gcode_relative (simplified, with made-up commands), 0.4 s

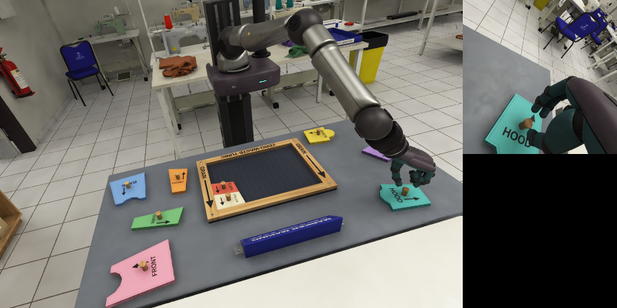R 704 315 904, 5 6 -100, 29 95 8, 24, tips 15 27 124, 24 66 126, 6 66 126, -10 40 66, -22 39 60. Base. Camera 1116 -211 1431, -80 11 -59, 22 97 -12

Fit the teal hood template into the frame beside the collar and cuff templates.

G91 G1 X-0.4 Y-0.2 Z0.4 A0.0 B0.0 C0.0 S23.8
